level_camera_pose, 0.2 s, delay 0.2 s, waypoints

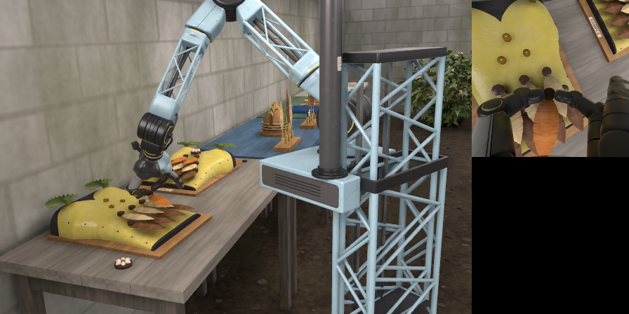R -304 474 1441, -23 83 50, 76 -17 63, 16, tips 0 -23 158, 30 113 167, 0 17 161, -30 105 172. Base. Camera 1399, -1 25 97, 100 4 0
R424618610477583550576483563016t500500500i500500500m500500500r500500500 B500500500

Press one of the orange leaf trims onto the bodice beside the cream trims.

R414618608468583545565484575002t500512493i500499501m500479488r500497501
